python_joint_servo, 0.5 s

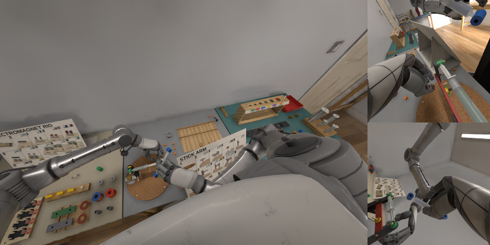R joints 24 46 -103 128 -89 -67 74, 318 -23 318, 86 29 -41, 13 65 75, 10, tips 16 37 134, 26 63 135, 7 63 135, -11 47 60. L joints 49 37 -73 108 88 -56 -24, 423 6 161, -31 5 -95, 14 99 0, 11, tips 16 -37 134, 25 -64 136, 7 -64 135, -11 -65 131. Torso joints 915. Base. Head -24 52. Camera 123 -32 826, 56 -25 -79, -41 -91 0
right.servo_j([0.422, 0.798, -1.794, 2.239, -1.560, -1.168, 1.288])
right.gripper.move(0.010)
right.move_thumb(0.016, 0.037, 0.134)
right.move_index(0.026, 0.063, 0.135)
right.move_middle(0.007, 0.063, 0.135)
right.move_ring(-0.011, 0.047, 0.060)
left.servo_j([0.848, 0.646, -1.272, 1.893, 1.528, -0.985, -0.419])
left.gripper.move(0.011)
left.move_thumb(0.016, -0.037, 0.134)
left.move_index(0.025, -0.064, 0.136)
left.move_middle(0.007, -0.064, 0.135)
left.move_ring(-0.011, -0.065, 0.131)
torso.move(0.915)
base.move(0.000, 0.000, 0.000)
head.move(-0.420, 0.908)

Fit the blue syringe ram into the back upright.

right.servo_j([0.223, 0.420, -1.749, 1.763, -1.703, -1.355, 1.226])
right.gripper.move(0.000)
right.move_thumb(0.017, 0.050, 0.131)
right.move_index(0.025, 0.055, 0.133)
right.move_middle(0.006, 0.058, 0.132)
left.servo_j([0.848, 0.646, -1.272, 1.889, 1.529, -0.985, -0.422])
left.move_thumb(0.017, -0.037, 0.134)
